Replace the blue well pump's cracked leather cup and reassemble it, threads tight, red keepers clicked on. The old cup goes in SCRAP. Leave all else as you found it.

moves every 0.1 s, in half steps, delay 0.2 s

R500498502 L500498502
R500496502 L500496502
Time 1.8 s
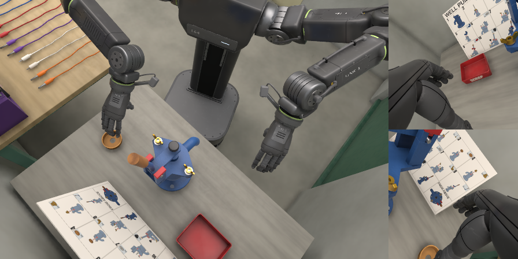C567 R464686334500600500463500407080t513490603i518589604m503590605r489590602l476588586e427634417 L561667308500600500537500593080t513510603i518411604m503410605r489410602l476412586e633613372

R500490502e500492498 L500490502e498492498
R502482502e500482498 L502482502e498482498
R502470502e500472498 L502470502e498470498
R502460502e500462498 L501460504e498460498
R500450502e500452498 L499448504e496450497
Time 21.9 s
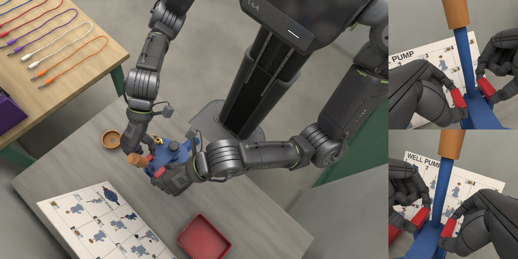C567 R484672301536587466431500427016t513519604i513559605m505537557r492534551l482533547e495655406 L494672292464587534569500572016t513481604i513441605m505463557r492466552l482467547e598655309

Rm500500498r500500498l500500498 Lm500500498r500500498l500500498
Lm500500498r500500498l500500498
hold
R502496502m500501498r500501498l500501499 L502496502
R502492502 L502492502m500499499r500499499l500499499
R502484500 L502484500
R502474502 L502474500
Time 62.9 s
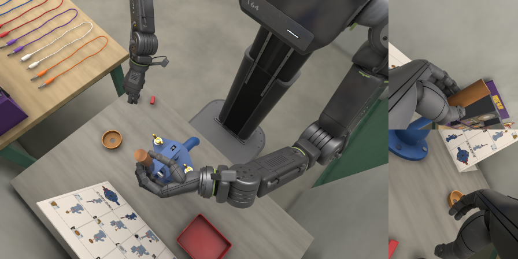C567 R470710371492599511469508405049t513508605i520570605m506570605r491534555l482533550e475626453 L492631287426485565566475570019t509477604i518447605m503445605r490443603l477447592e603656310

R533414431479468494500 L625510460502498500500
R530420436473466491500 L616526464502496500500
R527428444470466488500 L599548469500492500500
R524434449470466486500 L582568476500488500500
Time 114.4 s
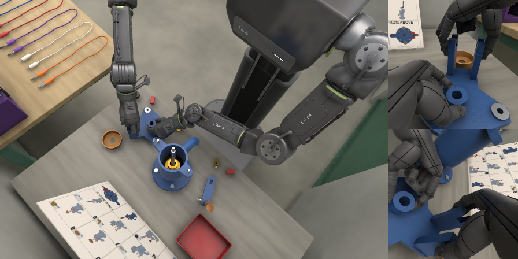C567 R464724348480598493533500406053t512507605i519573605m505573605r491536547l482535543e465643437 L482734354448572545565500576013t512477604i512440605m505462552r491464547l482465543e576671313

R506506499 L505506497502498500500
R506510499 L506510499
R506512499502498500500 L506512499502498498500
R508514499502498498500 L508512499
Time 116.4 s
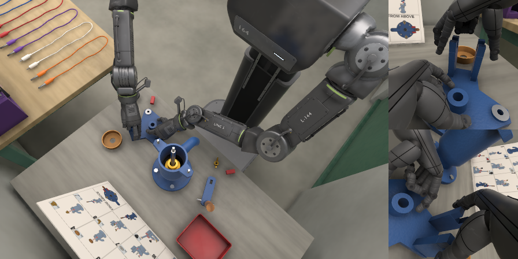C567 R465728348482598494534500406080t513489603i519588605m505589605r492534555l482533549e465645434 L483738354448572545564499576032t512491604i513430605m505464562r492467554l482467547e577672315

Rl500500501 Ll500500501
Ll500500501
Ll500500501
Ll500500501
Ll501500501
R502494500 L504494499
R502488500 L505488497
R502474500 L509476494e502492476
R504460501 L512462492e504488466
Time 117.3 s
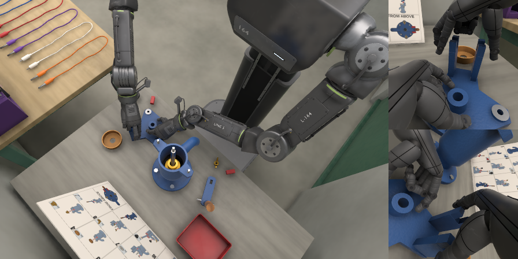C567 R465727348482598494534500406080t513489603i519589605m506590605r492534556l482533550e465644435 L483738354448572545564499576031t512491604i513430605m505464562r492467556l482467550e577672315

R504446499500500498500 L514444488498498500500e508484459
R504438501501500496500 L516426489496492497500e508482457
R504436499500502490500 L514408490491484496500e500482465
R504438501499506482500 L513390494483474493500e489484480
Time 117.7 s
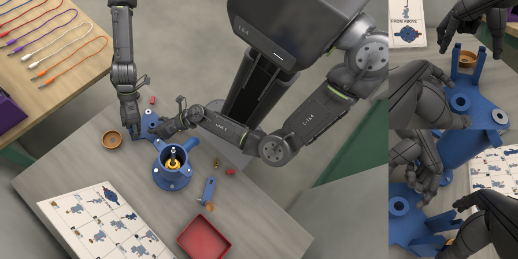C567 R465721348482598494534500406080t513489603i519589605m506590605r492534556l482533550e463641437 L484731352447573544564499577031t512491604i513430605m505464562r492467556l482467550e578670309

R504438501497512473500 L511376494479470492500
R502440500498516467500 L511368496481472492500e492502511
R504442501499518463500 L511366494485478495500e510518524
R504442499499518463500 L514368490492486499500e541544552
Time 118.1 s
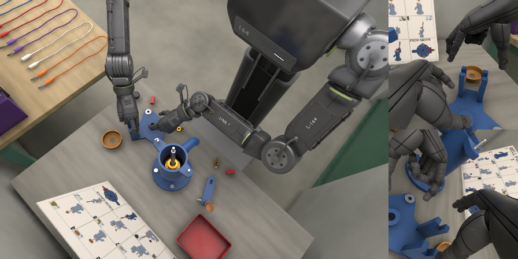C567 R466711348492599494530496405080t513489603i519589605m506590605r492534556l482533550e462635439 L486714350445578531553504585031t512491604i513430605m505464562r492467556l482467550e577668306

R506444499499518463500 L525380476497494504500e570556562
R506444501499520463500 L540398461503502507500e588546541
R506444501501520464500 L560422440508510510500e605528503
R504444499501522464500 L577442425514518515500e625506464
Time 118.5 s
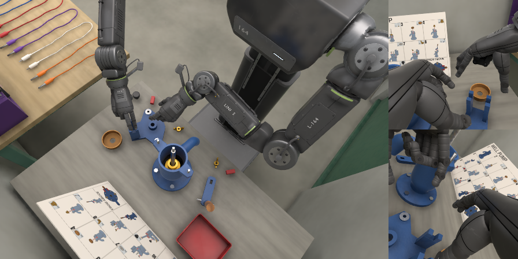C567 R467702348512599493519491402080t513489603i519589605m506590605r492534556l482533550e461632442 L488693348444579524547507588031t512491604i513430605m505464562r492467556l482467550e585675314

R506444499503522464500 L591458415517524517500e641482428
R506444499505522464500 L598466410519526518500e650454406
R506446499505522464500 L597470406517526515500e647426395
R507448497505522464500 L589474403516526513500e639404397
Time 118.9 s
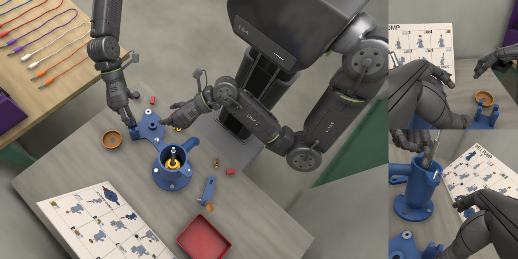C567 R468693348531595491504489401080t513489603i519589605m506590605r492534556l482533550e461629444 L500684337442573536556504583031t512491604i513430605m505464562r492467556l482467550e607674305

R510454490505522464500 L576478394512522510500e619392406
R514464480505524464500 L560484385509516506500e594388418
R520474467503526464500 L545488378506510501500
R525484454501528464500 L533492378500506498500
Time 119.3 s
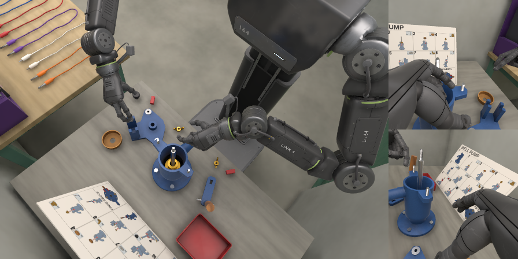C567 R469685347548587489490493401080t513489603i519589605m506590605r492534556l482533550e461627445 L514680321443566549566501575031t512491604i513430605m505464562r492467556l482467550e627658289

R529490444499530463500 L524494391
R532494439499528461500 L517496418496500497500
R534496439495528460500 L512498447
R533498441493524458500 L507500475
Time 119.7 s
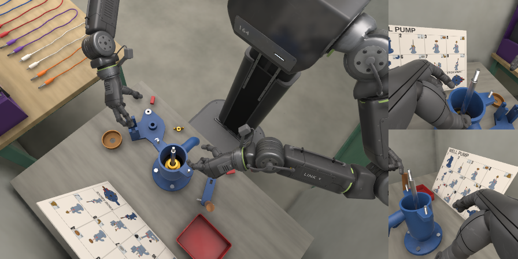C567 R473682339563575480473497404080t513489603i519589605m506590605r492534556l482533550e460630441 L520679303445566552569500572031t512491604i513430605m505464562r492467556l482467550e634644282

R531500443490524457500
R529500444486520457500 L502500498
R528500448482520456500
R527500450479518458500
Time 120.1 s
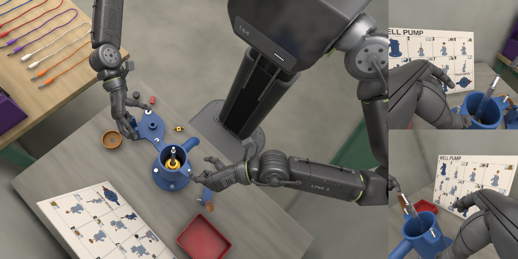C567 R479681329576558469460502408080t513489603i519589605m506590605r492534556l482533550e461638435 L521679298446566551569500572031t512491604i513430605m505464562r492467556l482467550e635642281

R527502454475518457500
R527502454473516458500
R526502458473516460500
R524502458470516462500
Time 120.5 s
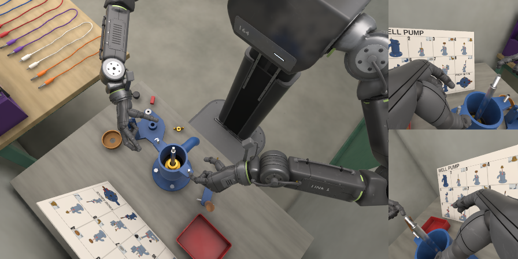C567 R484680320583533456452503412080t513489603i519589605m506590605r492534556l482533550e468651431 L521679297446566551569500572031t512491604i513430605m505464562r492467556l482467550e635642281

R521502463474516467500
R518502471479514472500
R513500482485512481500
hold
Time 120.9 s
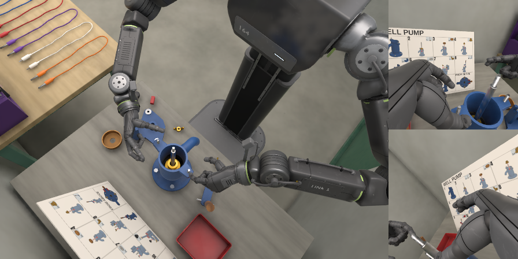C567 R487680313583508446445500416080t513489603i519589605m506590605r492534556l482533550e479664427 L521679297446566551569500572031t512491604i513430605m505464562r492467556l482467550e635642281

R503498496
hold
hold
hold
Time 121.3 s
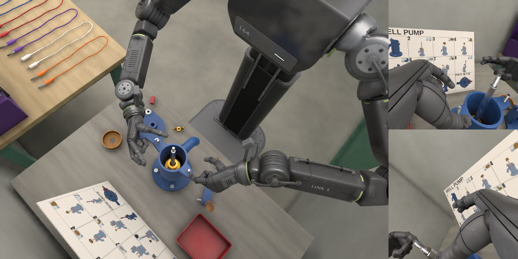C567 R488680311581500442442500419080t513489603i519589605m506590605r492534556l482533550e482667426 L521679297446566551569500572031t512491604i513430605m505464562r492467556l482467550e635642281

hold
hold
L499498504
R501500504
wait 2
L502500502
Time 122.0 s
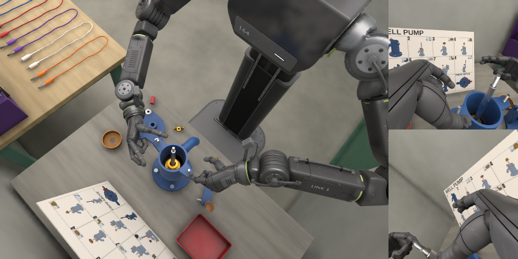C567 R488680311581500442442500419080t513489603i519589605m506590605r492534556l482533550e482667426 L520679298446566551569500572031t512491604i513430605m505464562r492467556l482467550e635642281

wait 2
Rt504503501i501503499
Rt526518502i501511495m499507499r500499504l500500501
Rt547544492i502523486m499516496r499506527l500499511
Rt546567475i502527481m499528489r495540545l494518534
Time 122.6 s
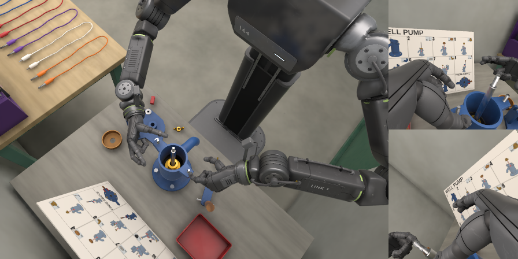C567 R488680311581500442442500419080t519493604i520592603m506591605r492533556l482533550e483667426 L520679298446566551569500572031t512491604i513430605m505464562r492467556l482467550e635642281

Rt518576461i502520483m499531483r494578529l485554532
Rt490561465i501511490m499519488r495578503l484566513
Rt482536477i500505495m499509492l488554490
Rt487515489i500500499m499501498r500516490l496521489
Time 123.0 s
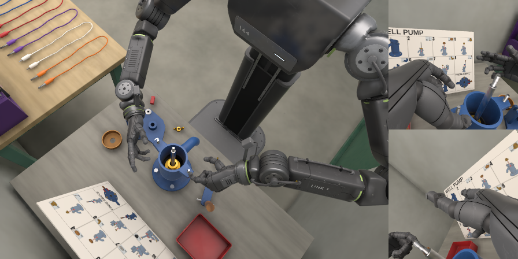C567 R488680311581500442442500419035t562572571i522616586m504624591r486600598l469577588e482667426 L520679298446566551569500572031t512491604i513430605m505464562r492467556l482467550e635642281

Rt495503499i499486508m500493505r500501499l499507494
Rt502498502i498466511m500473512r501484508l501495503
Rt503496504i498458504m500455508r503465508l504479508
Rt502496504i498467497m500455499r503457500l507464504
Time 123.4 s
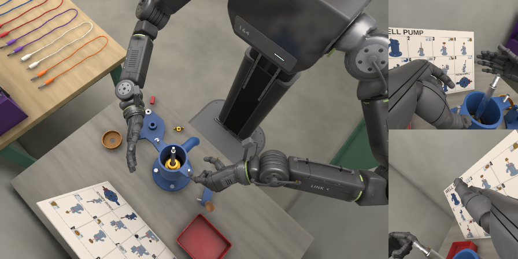C567 R488680311581500442442500419011t549586563i521603593m504616595r486612590l466599576e483667426 L520679298446566551569500572031t512491604i513430605m505464562r492467556l482467550e635642281

Rt503496503m500473494r502466494l506466497
Ri500493496r501483493
Ri500496497m500496498l501492496
hold
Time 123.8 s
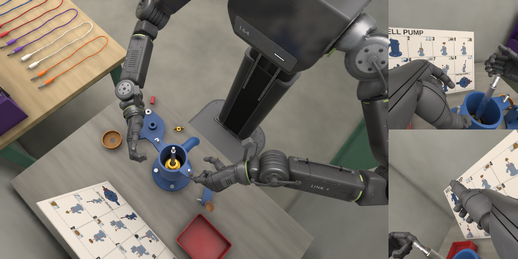C567 R488680311581500442442500419000t553581567i519570590m504573595r489567590l473560578e483667426 L520679298446566551569500572031t512491604i513430605m505464562r492467556l482467550e635642281

R504498499
R513498496
R528498489
R546498482
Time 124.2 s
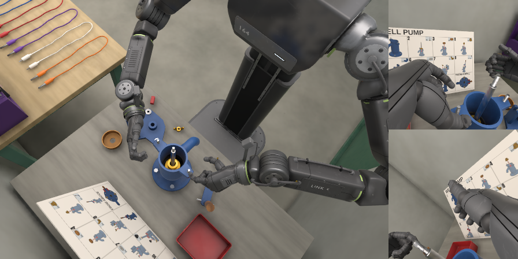C567 R489680310581500442442500419000t554581567i519567588m504570594r489566589l473558577e483667426 L520679298446566551569500572031t512491604i513430605m505464562r492467556l482467550e635642281

R562500475
R571500470
R572500475
R572498485
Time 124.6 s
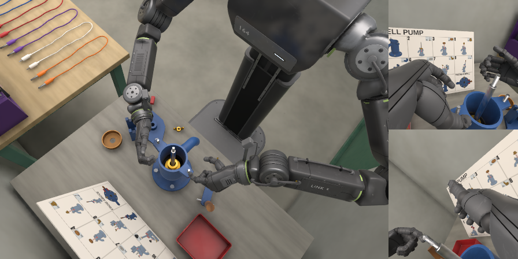C567 R497680307581500442442500419000t554581567i519567588m504570594r489566589l473558577e485669424 L520679298446566551569500572031t512491604i513430605m505464562r492467556l482467550e635642281

R565498498
R557498509
R546500515
R534498516
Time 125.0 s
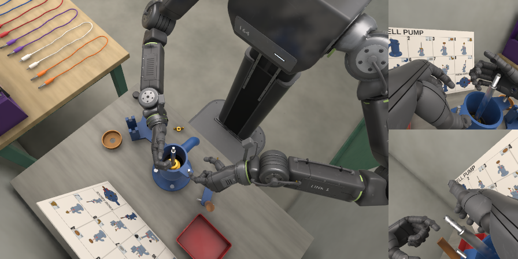C567 R508680305581501442442500419000t554581567i519567588m504570594r489566589l473558577e488671423 L521679298446566551569500572031t512491604i513430605m505464562r492467556l482467550e635642281

R520498512
hold
R505500505
hold
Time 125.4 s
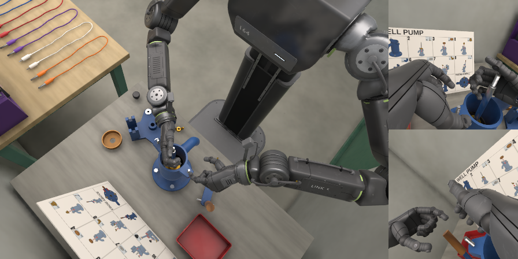C567 R512680307581501442442500419000t554581567i519567588m504570594r489566589l473558577e489672425 L521679298446566551569500572031t512491604i513430605m505464562r492467556l482467550e635642281

Ri500489494m500488493r500488494l501491494
hold
Ri500490494m500489493r500489493l501492494
Ri500491492m500490492r501491492l501493493
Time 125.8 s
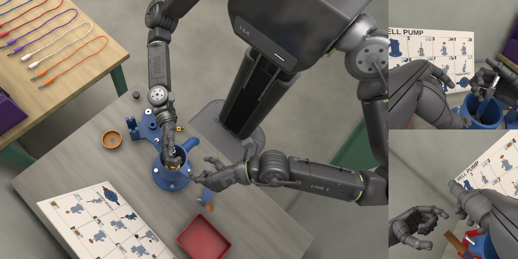C567 R513680307581500442442500419000t554581567i519559583m504561588r489557584l474551572e489672425 L521679298446566551569500572031t512491604i513430605m505464562r492467556l482467550e635642281

Ri500492492m500491491r501492491l501494493
Ri500493492m500492491r500493491l500500501
Ri500495491m501494491r500495491
R499498504500500498500i499495491m501495490r500495491
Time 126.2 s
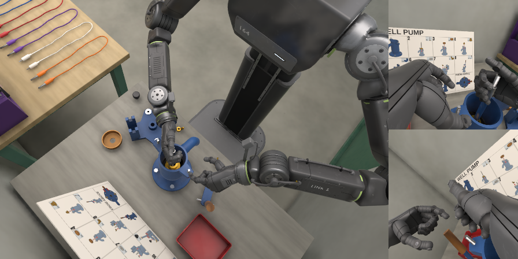C567 R513680307581500442442500419000t554581567i519549574m504550578r490547574l475545566e489672425 L521679298446566551569500572031t512491604i513430605m505464562r492467556l482467550e635642281

Ri500495491m501495490r500495490
Ri500495491m500495490r500495490
Ri500496491m500495490r500496490
Ri500500499m499500500r501500500l500499499
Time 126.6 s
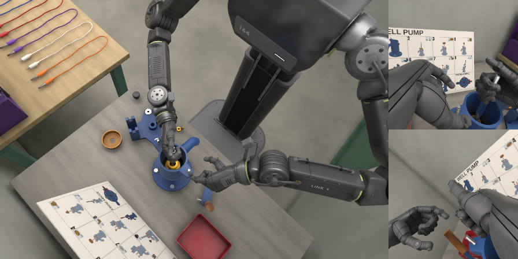C567 R513680307581500442442500419000t554581567i519543563m505544566r490541562l475548570e489672425 L521679298446566551569500572031t512491604i513430605m505464562r492467556l482467550e635642281

Rt499501500i500500499m500500499r500500499l500498498
Rt497501500i500500498m500500498r500500499
Ri500500497l500497497
Ri500500496m500500496r500500497l501497497
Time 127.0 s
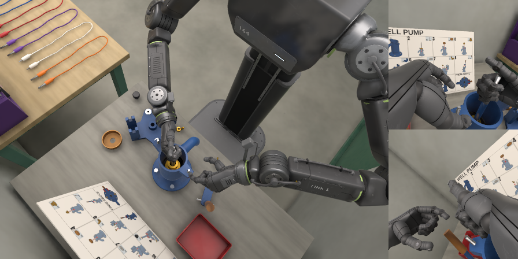C567 R513680307582500442442500418000t553581567i519542559m504542563r490540559l475546569e489672425 L521679298446566551569500572031t512491604i513430605m505464562r492467556l482467550e635642281

Rt497501499i500500497m500500496r500500497l501497497
Rt496502499i500500496m500500495r500500496l500498497
Rt496502499i500500496m500500495r500500496l500498498
Ri500501496m500500495l500498498
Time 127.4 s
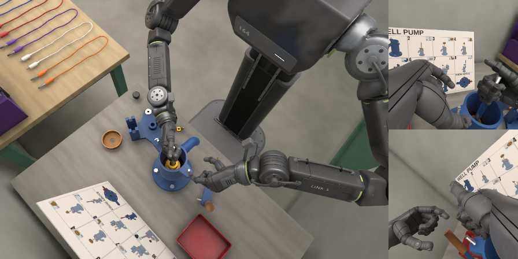C567 R513680307582500442442500418000t549582566i519542555m504541557r490540556l475543566e489672425 L521679298446566551569500572031t512491604i513430605m505464562r492467556l482467550e635642281

Ri501501496m500501495r500500496l500498498
Rm500501496
Rt501499500i501501496m500501496r499501496l500499498
Rt503498501i500501496m500501496l500499498
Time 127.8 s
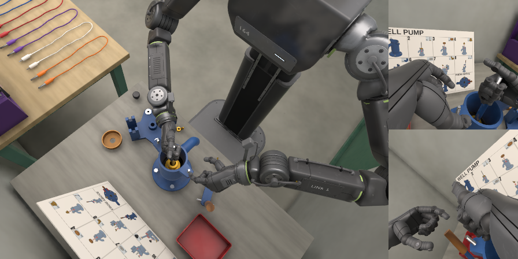C567 R513680307582499442442500418000t548583566i519542551m504541552r490540553l476541564e489672425 L521679298446566551569500572031t512491604i513430605m505464562r492467556l482467550e635642281

Rt506497501i500501496m500501496r500501497l500499498
R500500502i500501496m500501496r500501497l500499498
R500500500m500502496r500501497l500499498
R501500496m500502496r500501497l500499498
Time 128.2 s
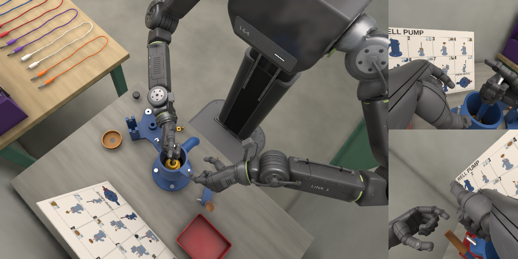C567 R513680307582500442442500418000t553581566i519540549m504539550r490540551l476540562e489672425 L521679298446566551569500572031t512491604i513430605m505464562r492467556l482467550e635642281

R501500494m500502496r500501497l500499498
R502500490m500502496r500501497l500499498
R502500488m500502496r500501497l500499498
R502500488r500501497l500499498
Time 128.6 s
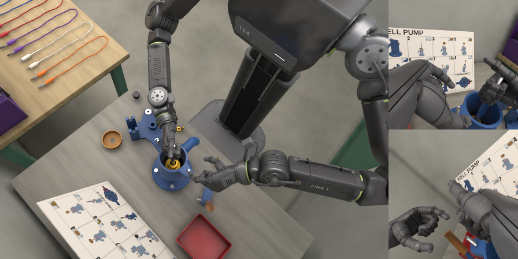C567 R513680306581500442442501419000t554580566i519540547m504538547r490538548l476538560e489672424 L521679298446566551569500572031t512491604i513430605m505464562r492467556l482467550e635642281

R502500490r500501497l500499498
R501500492r500501497l500499498
Rr499501497l500499498
Rr499502497l500499498
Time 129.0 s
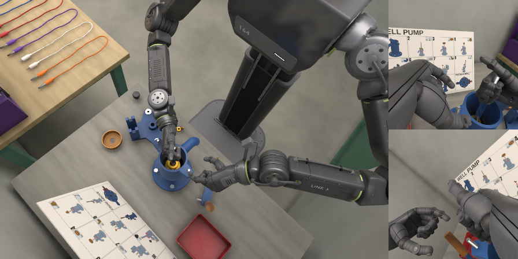C567 R513680304581500442442501419000t554580566i519539547m504538545r490537546l476537558e489672422 L520679298446566551569500572031t512491604i513430605m505464562r492467556l482467550e634642281

Rr500502497l500499498
R500500500r500502497l500500498
Rr500502497l500500498
Rl500500498
Rr500502497l500500498
Rl500500498
R499500504l500500498
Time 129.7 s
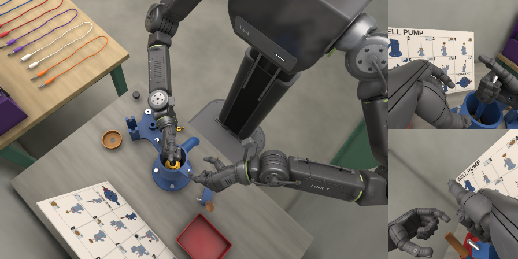C567 R513680303581499442442500419000t555580566i519539547m504538544r490537544l476535555e490673421 L521679298446566551569500572031t512491604i513430605m505464562r492467556l482467550e635642281

Rr500502497l500500498
Rl500500498
R499500504l500500498
Rl500500498
R499500504l500500498
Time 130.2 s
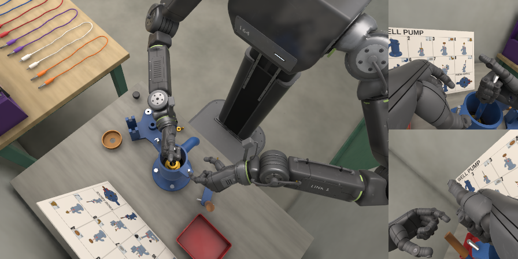C567 R513680303581499442442500419000t555580566i519539547m504537544r490537544l476534553e490673421 L521679298446566551569500572031t512491604i513430605m505464562r492467556l482467550e635642281

Rl500500498
R499500504r499502497l500500498
Rl500500498
Rl500500498
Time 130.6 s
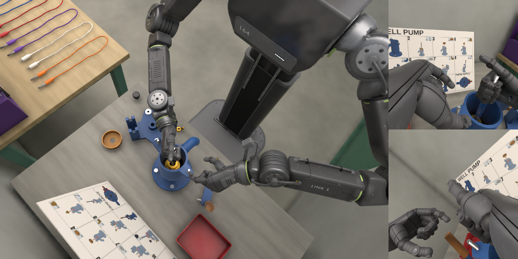C567 R513680303581499442442500419000t555580566i519539547m504537544r490537544l476534552e490673422 L521679298446566551569500572031t512491604i513430605m505464562r492467556l482467550e635642281

Rl500500498
Rr500502497l500500498
Rl500500498 Lt500502500i500497500
Rl500500498 Lt500508500i500492500
R499498504 Lt500513500i500487500
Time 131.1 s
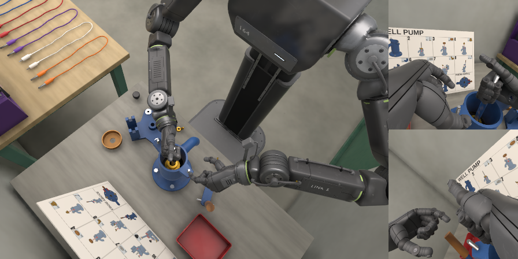C567 R513680304582499442442500418000t555580566i519539547m504537544r489536543l476533551e490673422 L521679298446566551569500572032t512491604i513430605m505464562r492467556l482467550e635642281

Rr500502497l500500498 Lt500517499i500484499
hold
Rl500500498
hold
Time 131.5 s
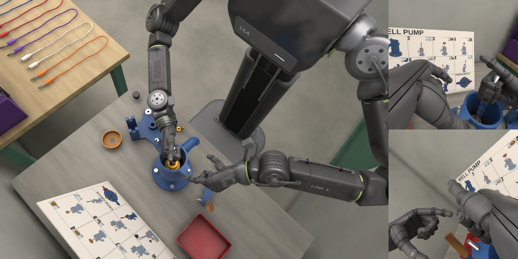C567 R513679304582499442442500418000t555580566i519539547m504537544r490536543l476533550e490673422 L521679298446566551569500572057t512508604i512412604m505464562r492467556l482467550e635642281

Rl500500498
hold
Rl500500498
hold
R499496504l500500498
R499494504
R499492504
R499488504l500500498
R499480504r500502497
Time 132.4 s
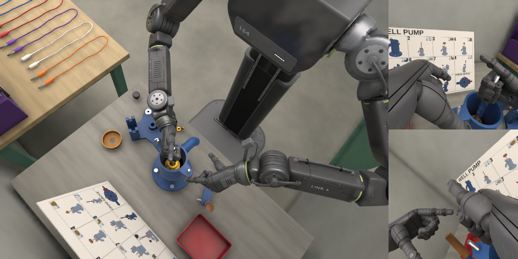C567 R513679303582498442442500418000t555580566i519539547m504537544r490536543l476533550e490673422 L520679297446566551569500572060t512510603i512411604m505464562r492467556l482467550e635642281

R501470504
R501458504l500500498
R503450505503500505500
R501442504
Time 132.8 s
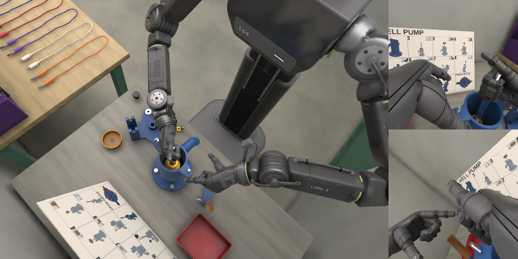C567 R513676303581497442442500419000t554580566i519539547m504537544r490536543l476533549e489672422 L520679297446566551569500572060t512510603i512411604m505464562r492467556l482467550e635642281

R501442504l500500498 L501498504
R501442504r500502497 L494502509
R501446504 L485508514
R501448504l500500498 L471516525
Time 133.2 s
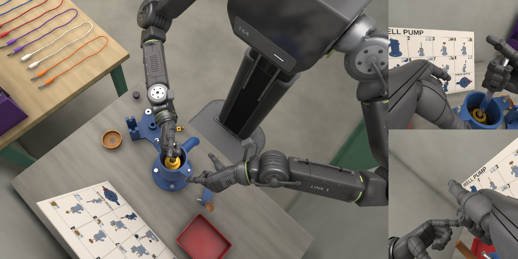C567 R513668303581497442442500419000t554580566i519539547m504537543r490536542l476533549e482667422 L520679298446566551569500572060t512510603i512411604m505464562r492467556l482467550e635642281

R501448504 L457524535
R501450506 L445532543
R501452506 L439536546
R501462506l500500498 L439536546e429554521
